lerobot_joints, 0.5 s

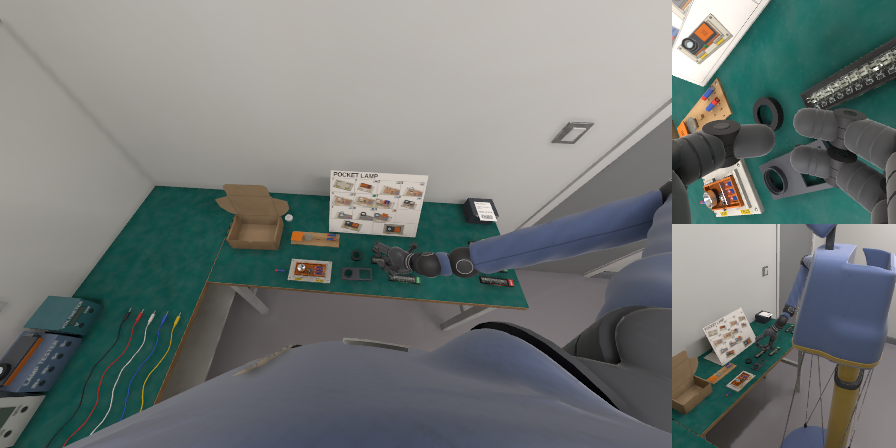R joints 72 62 -135 126 13 -36 -116, 531 -227 87, 52 38 -76, -56 -53 -64, 12, tips 0 -18 158, 15 16 160, -15 16 160. Torso joints 891. Base. Head -5 55. Camera 127 -15 935, 57 -5 -82, -9 -100 -1
{"j1.pos": 72.0, "j2.pos": 62.1, "j3.pos": -135.3, "j4.pos": 126.4, "j5.pos": 13.3, "j6.pos": -35.9, "j7.pos": -116.1, "grip.pos": 8, "thumb_x.pos": 0.0, "thumb_y.pos": -18.1, "thumb_z.pos": 158.5, "index_x.pos": 15.2, "index_y.pos": 16.0, "index_z.pos": 160.0, "middle_x.pos": -15.2, "middle_y.pos": 16.0, "middle_z.pos": 160.0, "t1.pos": 890.6, "forward.pos": 0.0, "left.pos": 0.0, "turn_left.pos": 0.0, "pan.pos": -5.0, "tilt.pos": 55.0}

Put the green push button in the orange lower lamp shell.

{"j1.pos": 61.6, "j2.pos": 74.2, "j3.pos": -128.1, "j4.pos": 123.7, "j5.pos": 24.4, "j6.pos": -32.6, "j7.pos": -150.7, "grip.pos": 8, "thumb_x.pos": 0.0, "thumb_y.pos": -18.2, "thumb_z.pos": 158.6, "index_x.pos": 15.2, "index_y.pos": 15.8, "index_z.pos": 160.3, "middle_x.pos": -15.2, "middle_y.pos": 15.8, "middle_z.pos": 160.3, "t1.pos": 890.7, "forward.pos": 0.0, "left.pos": 0.0, "turn_left.pos": 0.0, "pan.pos": -5.0, "tilt.pos": 55.0}
